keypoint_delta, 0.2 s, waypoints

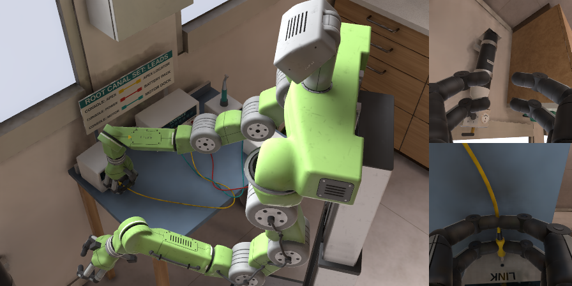R -320 1414 1121, 0 100 0, -68 0 -73, 0, tips 19 -7 129, 18 4 128, -18 10 131, -18 -10 131. L -367 1304 752, -66 74 10, -4 9 -99, 24, tips 18 20 130, 18 -20 131, -18 -20 131, -18 20 131. Base. Camera 1445, 0 73 69, 100 0 0

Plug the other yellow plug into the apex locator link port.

R495500504500500501500500501t500513490i500479484m500473480r500528480 L500500500500501496500500505i500501500m500500500r500500500 B500500500
